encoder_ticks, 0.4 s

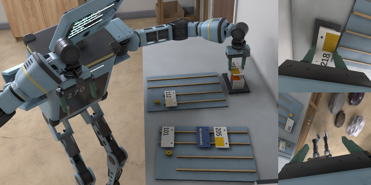R joints 141 37 -70 106 -60 115 -101, 399 -167 363, 0 0 -100, 0 -100 0, 110. L joints 96 78 -58 59 81 -97 -60, 434 709 107, 0 0 -100, -63 -78 0, 55. Torso joints 395. Base. Camera 1308 -559 1088, -65 47 -59, 64 77 -9
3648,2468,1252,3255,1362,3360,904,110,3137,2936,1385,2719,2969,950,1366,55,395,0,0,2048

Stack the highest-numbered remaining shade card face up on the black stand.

3648,2468,1252,3255,1362,3360,904,110,3120,2929,1382,2704,2972,973,1359,47,395,0,0,2048
